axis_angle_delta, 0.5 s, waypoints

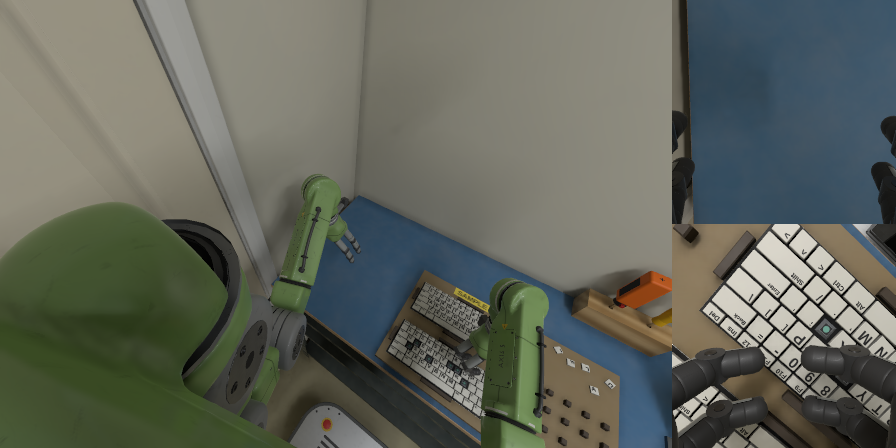R 438 -151 55, -17 -15 -97, -68 74 1, 21, tips 18 -19 131, 18 18 131, -18 19 131, -18 -19 131. L 489 332 134, 21 0 -98, 0 -100 0, 126, tips 18 74 147, 18 -74 147, -18 -74 147, -18 74 147. Base. Camera 96 46 784, 53 38 -75, 58 -81 0

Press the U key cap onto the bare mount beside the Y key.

right position: 7.9 -13.6 0.4; rotation: -0.01 -0.02 1.00 46.2; thumb: 0.0 0.0 0.0; index: 0.0 0.0 0.0; middle: 0.0 0.0 0.0; ring: 0.0 0.0 0.0
left position: 0.0 0.0 0.0; rotation: 0.94 0.33 0.03 0.1
base: 0.0 0.0 0.0
